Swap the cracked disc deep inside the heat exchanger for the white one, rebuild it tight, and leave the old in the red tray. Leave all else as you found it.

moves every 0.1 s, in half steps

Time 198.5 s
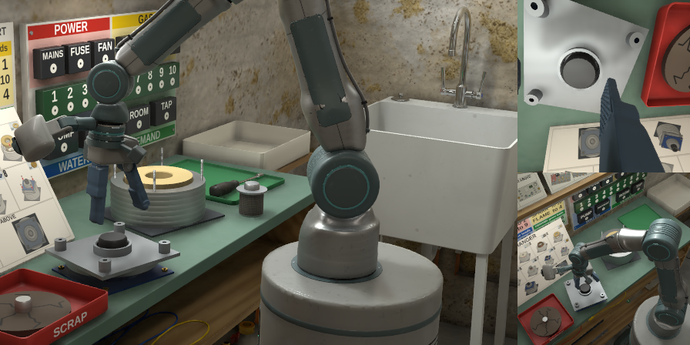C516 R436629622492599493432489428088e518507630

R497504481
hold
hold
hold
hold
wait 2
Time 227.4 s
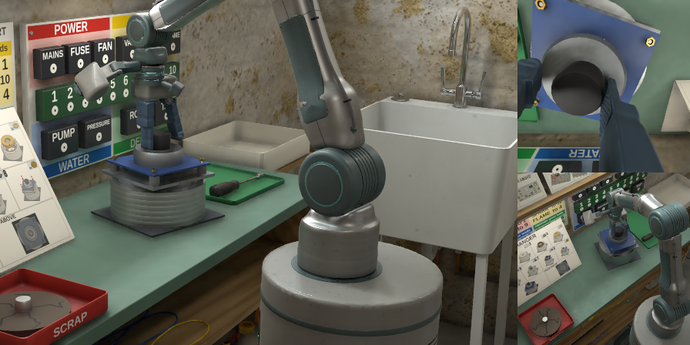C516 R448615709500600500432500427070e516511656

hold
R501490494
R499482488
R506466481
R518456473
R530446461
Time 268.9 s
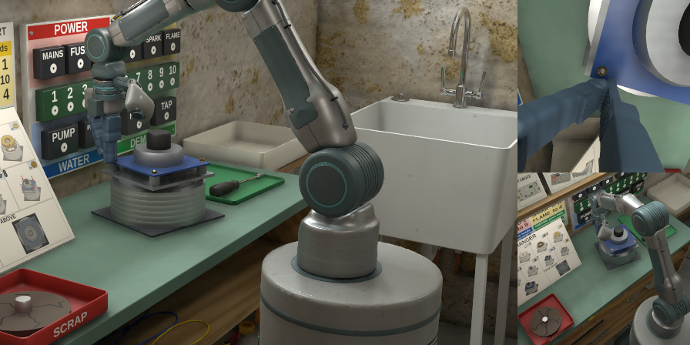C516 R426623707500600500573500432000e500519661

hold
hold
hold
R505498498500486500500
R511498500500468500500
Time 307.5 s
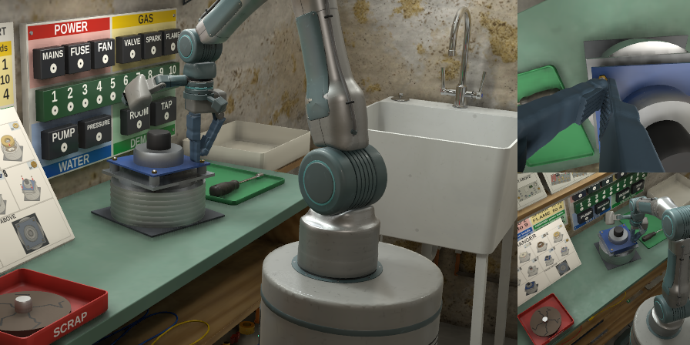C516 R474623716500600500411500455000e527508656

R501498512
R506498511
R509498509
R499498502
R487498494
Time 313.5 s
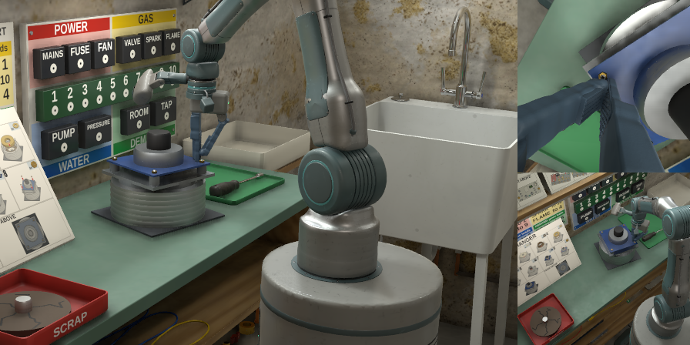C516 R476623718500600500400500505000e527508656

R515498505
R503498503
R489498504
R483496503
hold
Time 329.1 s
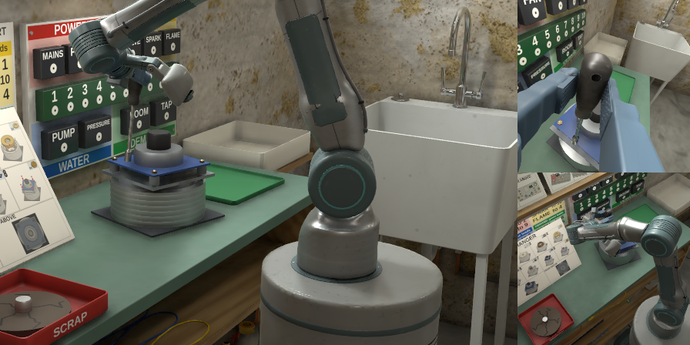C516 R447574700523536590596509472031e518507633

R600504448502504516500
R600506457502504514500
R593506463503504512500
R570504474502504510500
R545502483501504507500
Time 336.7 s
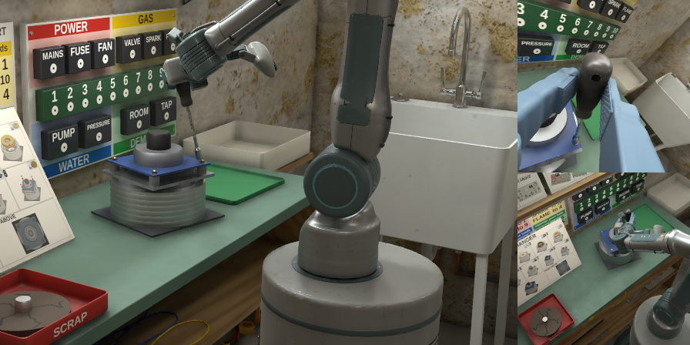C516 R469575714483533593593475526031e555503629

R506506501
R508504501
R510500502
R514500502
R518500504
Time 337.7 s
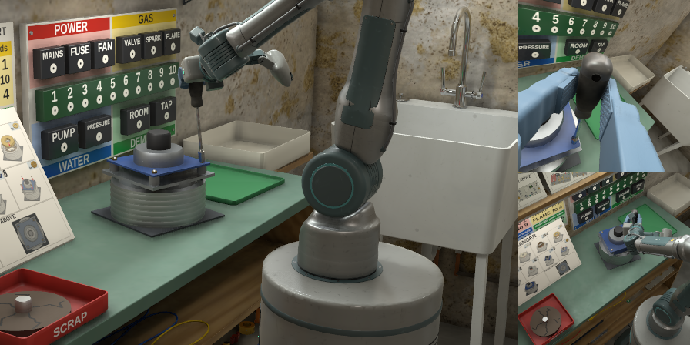C516 R476576716477534591595489528031e563504624

R533498510495502517500
R524500506494506513500
R514502502498510510500
R507502499498522504500
R502502496499530502500
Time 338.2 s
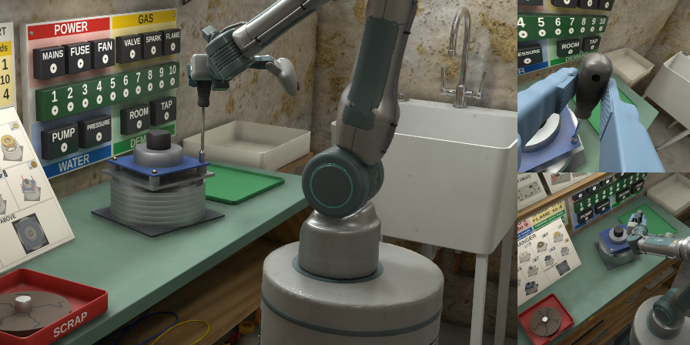C516 R481577717484535592598499517031e565505623

R501500494500534500500
R502500495501534503500
R504502495501534503500
R502502495501536503500
R502502495501536503500
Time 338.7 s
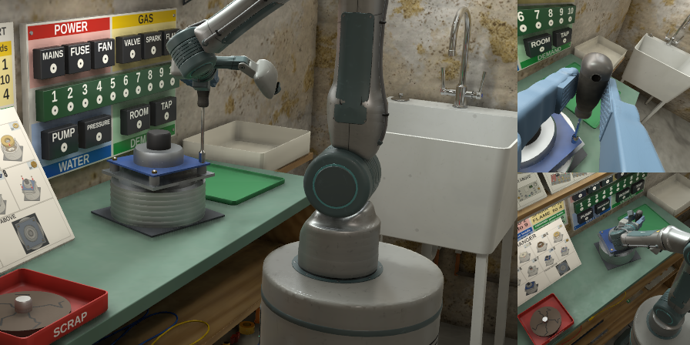C516 R481576716510535593600498491031e550503630

R502502495501536503500
R504502495501536503500
R502502495501534503500
R503502499501518503500
R502502501501502503500
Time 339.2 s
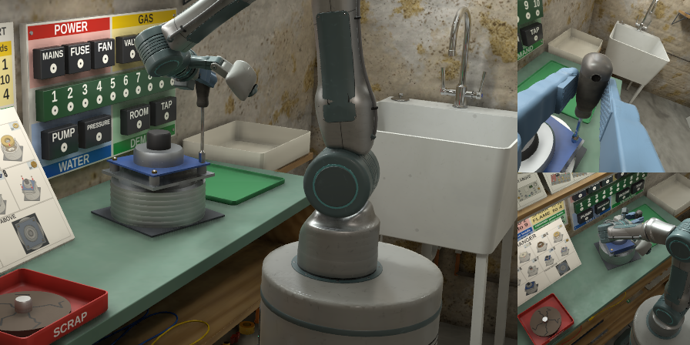C516 R481576715534535587594497465031e536503635

hold
R504500502501496503500
hold
hold
hold
R502490501
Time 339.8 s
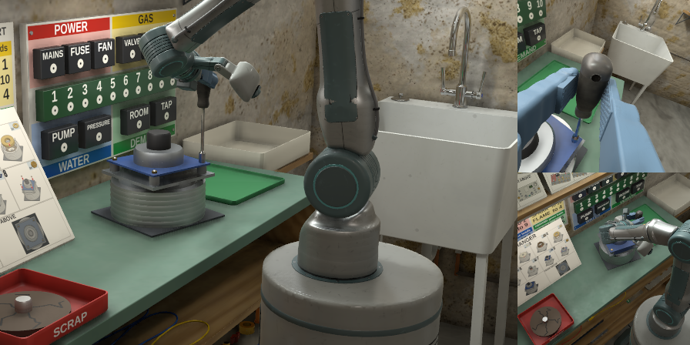C516 R481577715531535588595498467031e537503634

R501482503
R497478512502496505500
R494484524503488508500
R488492543501478512500
R482496560500470515500
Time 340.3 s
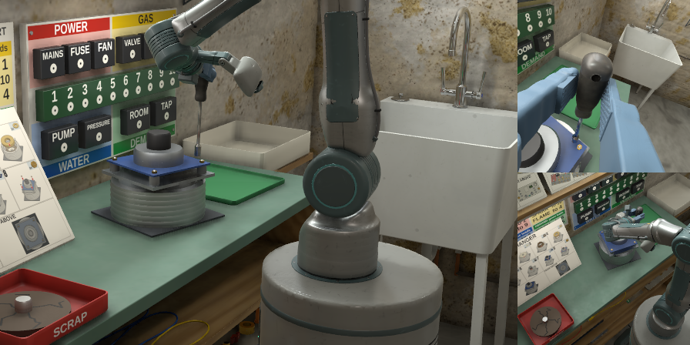C516 R480574718525536590596502472031e542503633

R477500573501466518500
R475502576500466520500
R476504575500466520500
R478504569501470518500
R484504552502476514500
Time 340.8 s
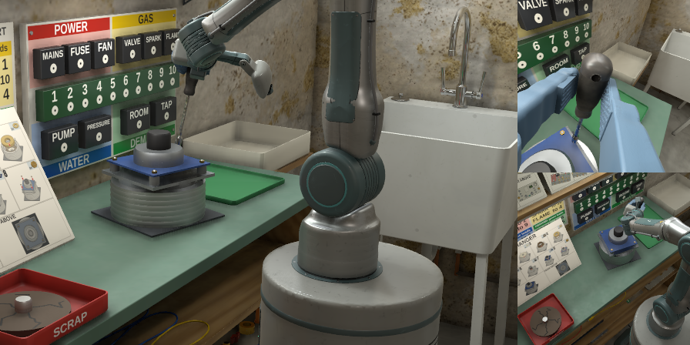C516 R473575739491537592598519502031e546503632

R489502535500484509500
R495500515500492504500
hold
hold
hold
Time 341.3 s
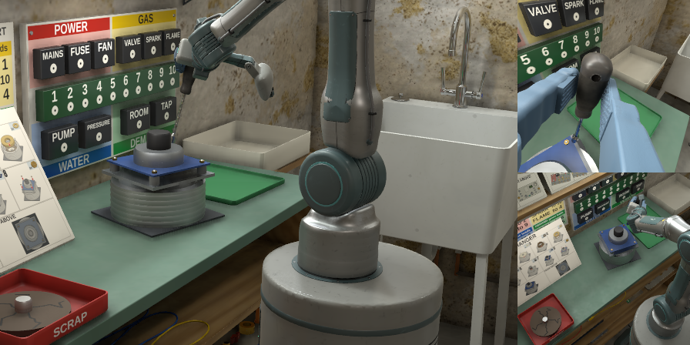C516 R472576743483536592597523509031e545503633

hold
hold
R502498496
hold
hold
R501496498
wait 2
R492498499500494500500
R484500497500490500500
R482500496500492500500
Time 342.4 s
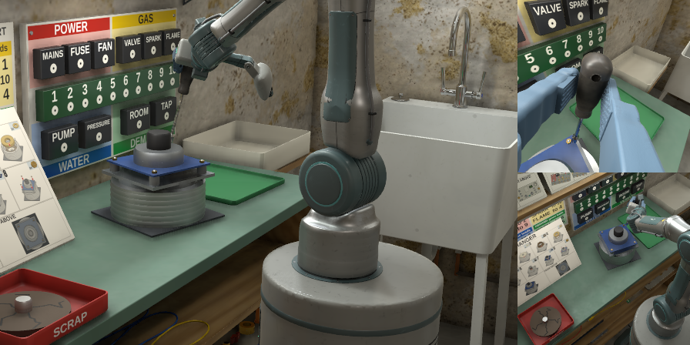C516 R470576743480537591597523512031e545503633

R485500495
R489502495
R493504497
R499504497
R501504498
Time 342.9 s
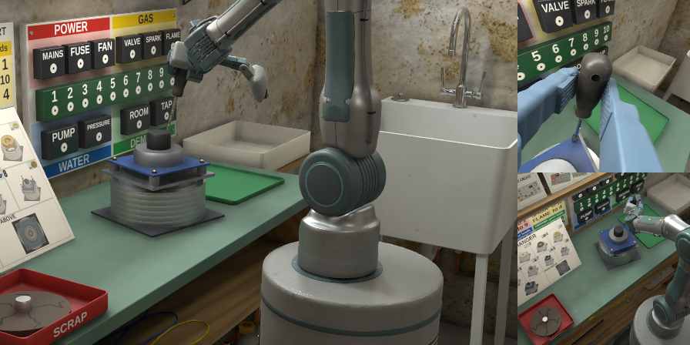C516 R467578743478537591596523514031e543503635

R497502497
R493500497
R489498495
R487496494
R483494495500498500500
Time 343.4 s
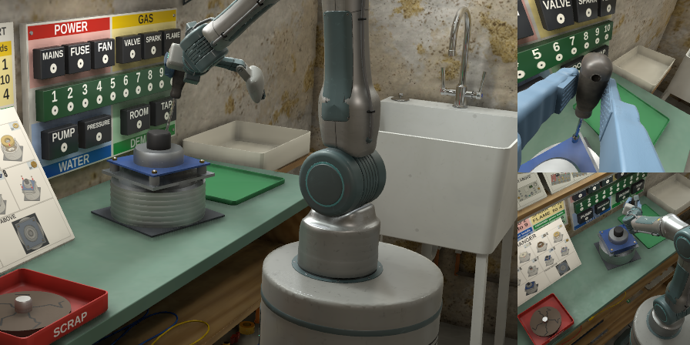C516 R465578742479537591597521513031e542503636

R476492494502498496500
R471492491501498492500
R465490489504500486500
R465490489505498485500
R469492491505500485500
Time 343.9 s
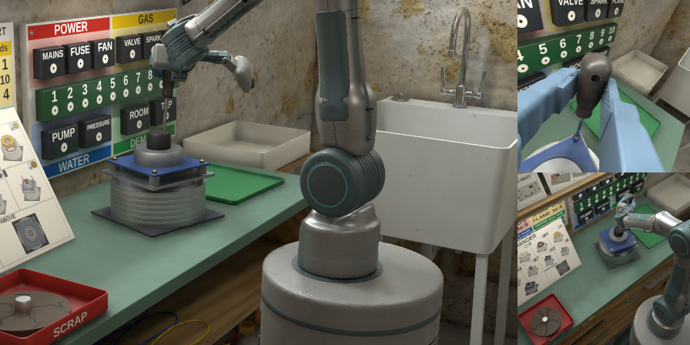C516 R458577741485537592599506514031e536504638

R481494494503502488500
R490496493501508492500
R500496496502518496500
R503500493501528498500
R505500493500534500500
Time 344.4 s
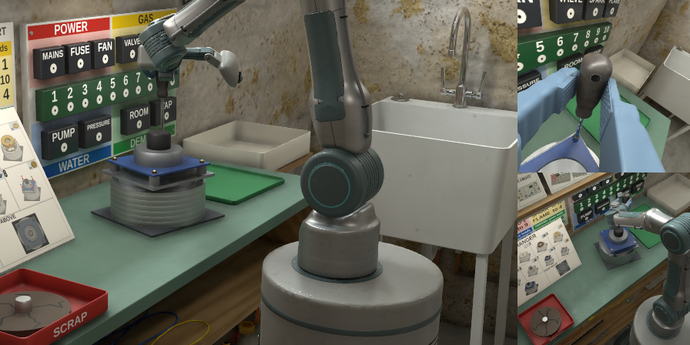C516 R456577740498537593600499502031e529505641

R505500493500536500500
R505498493500536500500
R505498493502534501500
R505500493502534501500
R504500495502534501500
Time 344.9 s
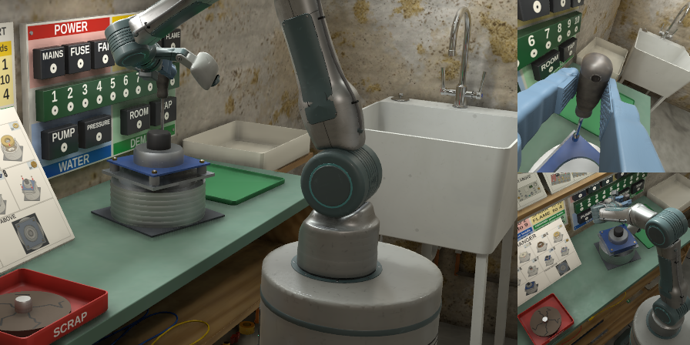C516 R456577739524537590597499475031e516509646

R502500495500536500500
R502500495502534501500
R503500497502518501500
R504500500502500501500
hold
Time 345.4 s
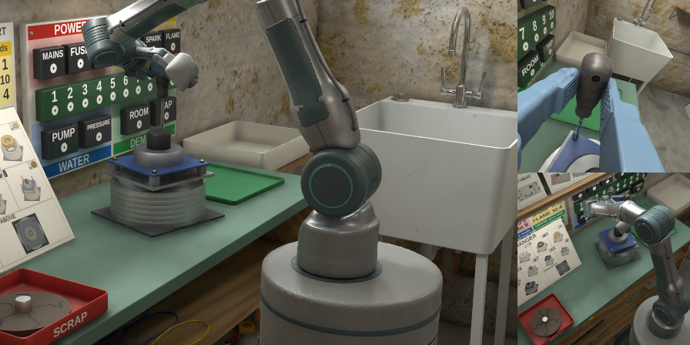C516 R456577737544537582589499454031e507513649

hold
hold
hold
hold
R502488501
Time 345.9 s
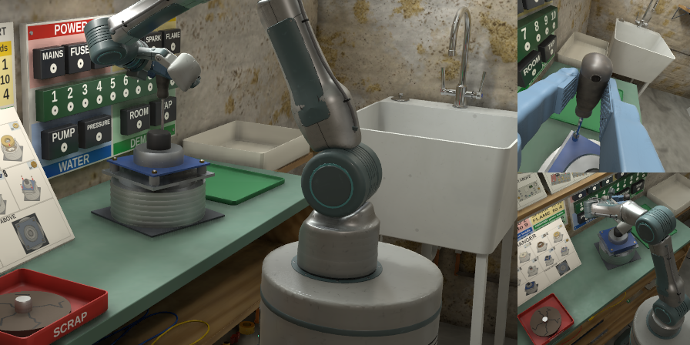C516 R456577737542537583589499455031e507513649

R504476502
R514470502500504500500
R532478506499512502500
R560500513499524502500
R584522522497536503500
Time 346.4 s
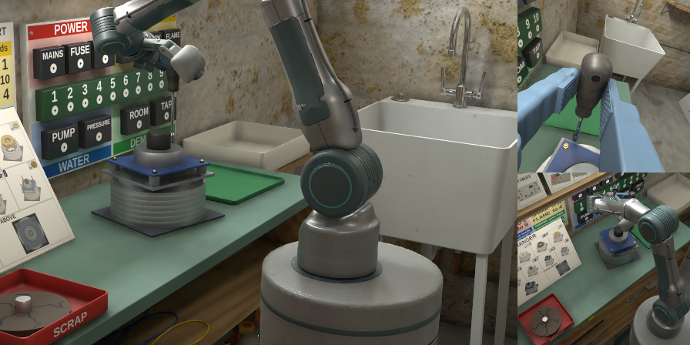C516 R464574740551538577584499446031e509512650

R605536525497546503500
R612540523495550507500
R607544519491558511500
R595548512488564517500
R571550499488570523500
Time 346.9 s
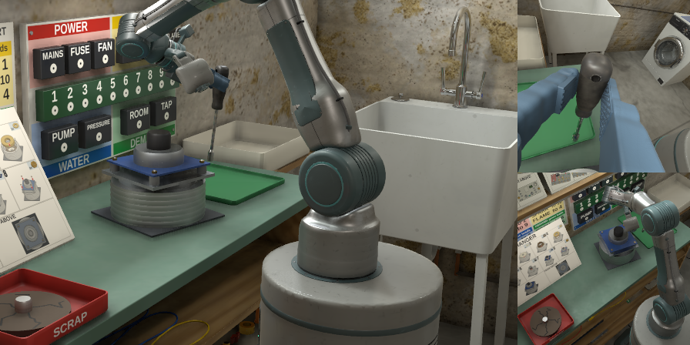C516 R490586745577549542548500412031e508516662

R550550481491574531500
R530552463495574537500
R518552449498574539500
R515552441502574540500
R515552441508574541500
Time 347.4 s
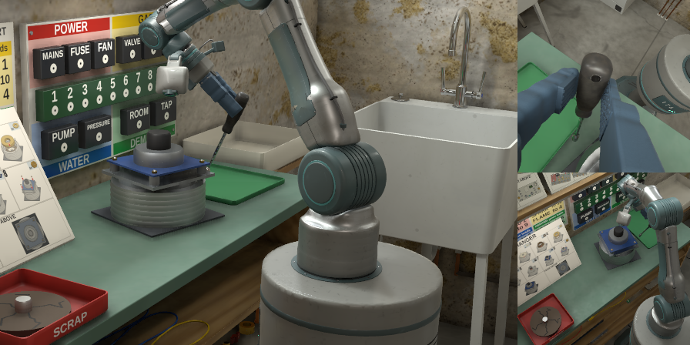C516 R496600734567573491484502401031e510519673

R521552448514574541500
R524550456520574539500
R526546472525576537500
R524544486530576535500
R512548499536576531500
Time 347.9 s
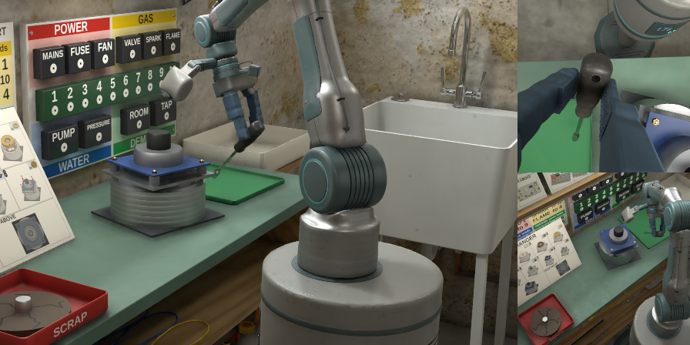C516 R501613727527593476425505434031e525513669

R498550505539576526500
R478554519544576519500
R465556535546578514500
R453558556548578506500
R447560575548576501500
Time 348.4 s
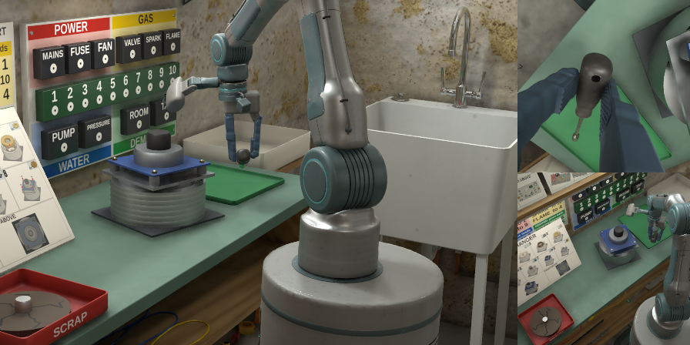C516 R494628736508600503400508500031e529510665

R444564596546576494500
R446568607543572491500
R459574593535554489500
R474576567526534492500
R490560533513516495500
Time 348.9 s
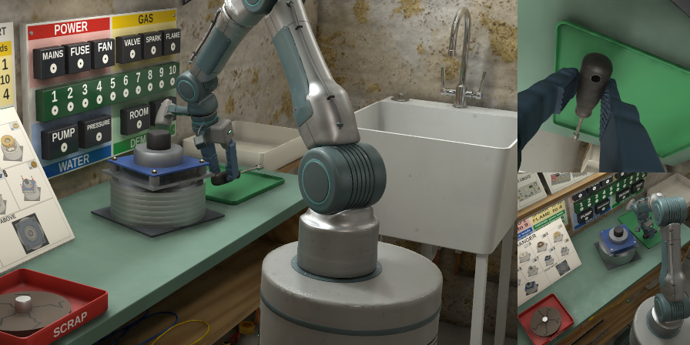C516 R485645756521595523412508548031e513523681

R497542512
R500526500
R501518498503498499519
R501508498
R501500498501500498500
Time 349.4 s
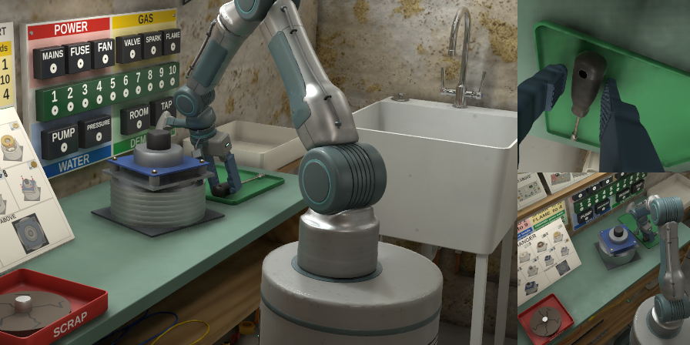C516 R484652758522594525414507550051e510527685

hold
hold
hold
hold
R498486499500500500540
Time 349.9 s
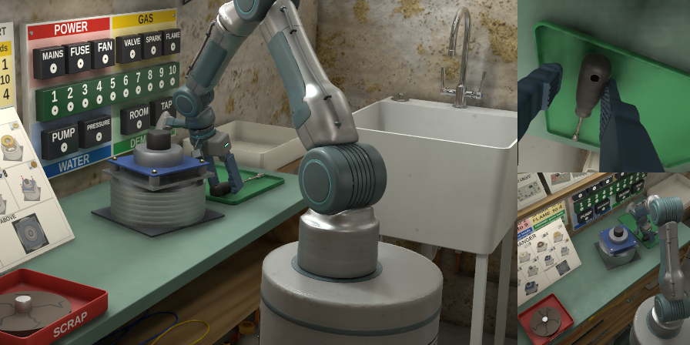C516 R484652758523594524414508550050e510527685

R498474499499498502500
R503450497497494503500
R513432490496492505500
R517410486492488508500
R520400480490482509500
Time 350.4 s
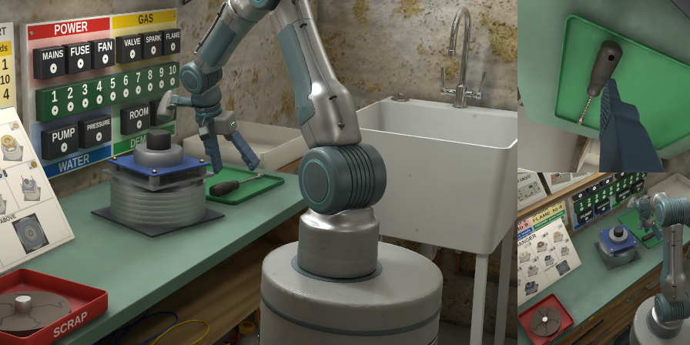C516 R486637757517596522410506543090e516520679

R515396467488472508500
R507404449486462507500
R495420428486450507500
R487436411484442506500
R480448402485436504500
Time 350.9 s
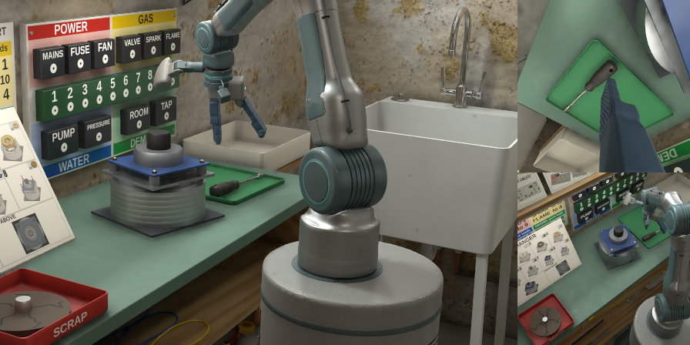C516 R485617741504599515400504504090e528510662

R478456396484434502500
R475460395485432500500
R476460395483434499500
R479464403486440498500
R484468417486448496500
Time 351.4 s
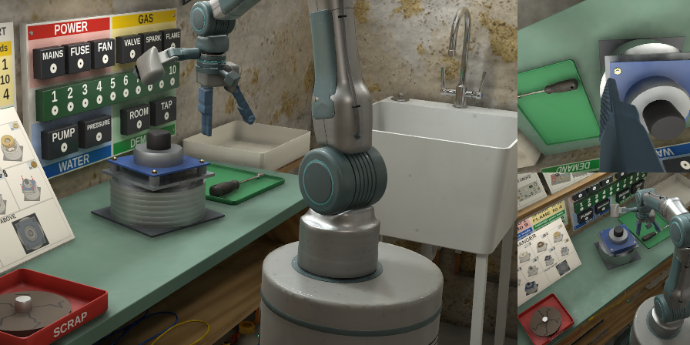C516 R480607716499600504414501450090e535505647

R488478438490462498500
R493486462492476499500
R497494481
hold
hold
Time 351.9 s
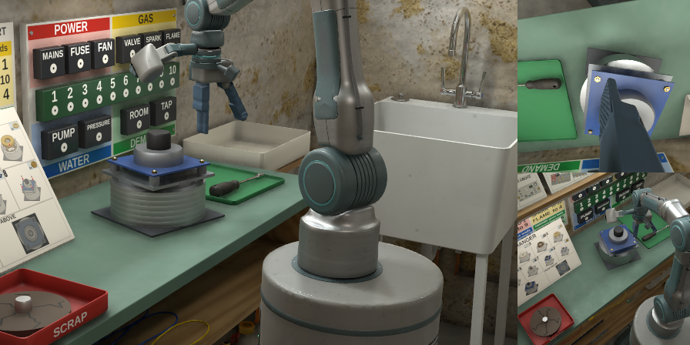C516 R478605710500600500422500437090e536504644

hold
hold
hold
hold
hold
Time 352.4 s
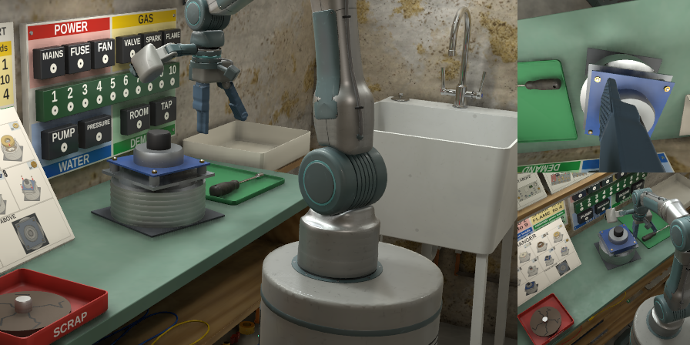C516 R478605710500600500422500438090e536504644

hold
